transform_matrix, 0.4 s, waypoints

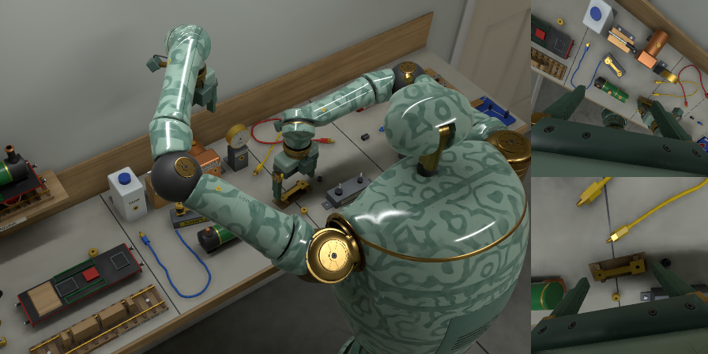R 430 51 46, 0 0 -100, 17 -99 0, 106. L 505 284 317, 0 0 -100, 35 -94 0, 110. Base. Camera -502 758 1380, 55 -37 -75, -53 -85 2
right matrix: 0.986 0.169 -0.005 0.430 0.169 -0.986 0.000 0.051 -0.004 -0.001 -1.000 0.046; gripper: 0.106
left matrix: 0.935 0.355 0.000 0.505 0.355 -0.935 0.000 0.284 0.000 0.000 -1.000 0.317; gripper: 0.110
base: 0.000 0.000 0.000

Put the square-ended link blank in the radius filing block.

right matrix: 0.986 0.168 -0.004 0.430 0.168 -0.986 0.001 0.052 -0.004 -0.001 -1.000 0.024
